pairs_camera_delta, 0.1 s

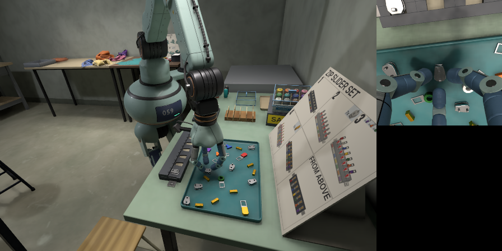R 59 119 602, 8 87 48, 80 -34 50, 22, tips 0 -19 147, 17 10 146, -16 9 146. Base. Camera 433, -8 -87 -48

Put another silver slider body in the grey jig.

position x=+2 y=+9 z=+5 rotation rx=+0.1 ry=+0.8 rz=+0.4 grip=+1 thumb thumb_x=+0 thumb_y=+1 thumb_z=+0 index index_x=+0 index_y=+0 index_z=+0 middle middle_x=+0 middle_y=+0 middle_z=+0 | base forward=+0 left=+0 turn_left=+0.0
